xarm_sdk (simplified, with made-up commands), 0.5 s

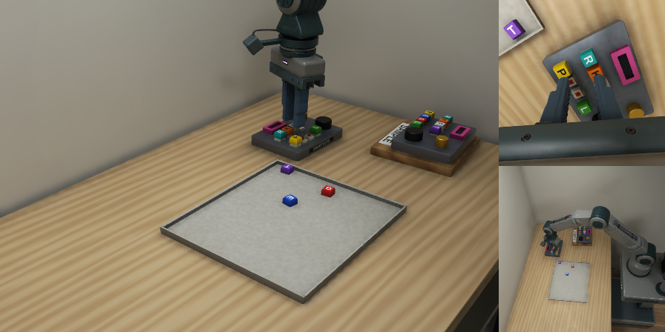R 657 -102 886, 0 1 -100, 92 -40 0, 27. Base. Camera 81 780 1318, 54 -71 -45, -79 -62 2
arm.set_servo_cartesian([657.2, -102.3, 886.5, -179.8, -0.2, 66.3])
arm.set_gripper_position(208)
base.move(0.0, 0.0, 0.0)

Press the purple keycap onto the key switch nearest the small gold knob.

arm.set_servo_cartesian([640.3, -73.2, 886.0, -179.7, 0.0, 45.9])
base.move(0.0, 0.1, 0.0)
